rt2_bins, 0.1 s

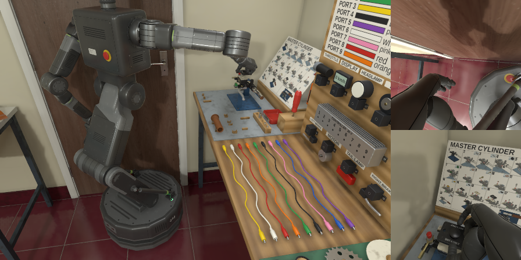R 549 -384 988, 37 35 -86, 72 -70 2, 25, tips 16 18 108, 17 73 108, 7 45 63, -11 43 56, -22 41 51. L -70 257 531, -11 -55 -83, 5 -84 54, 96, tips 15 12 123, 21 -106 124, 4 -106 125, -13 -107 122, -28 -104 102. Base. Camera -740 -973 1484, 68 50 -54, 59 -81 0

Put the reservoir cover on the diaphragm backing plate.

0 126 130 125 130 130 128 229 128 128 128 128 128 128 128 128 128 128 128 128 128 128 128 128 128 128 128 128 128 0 128 128 128 128 128 128 128 128 128 128 128 128 128 128 128 128 128 128
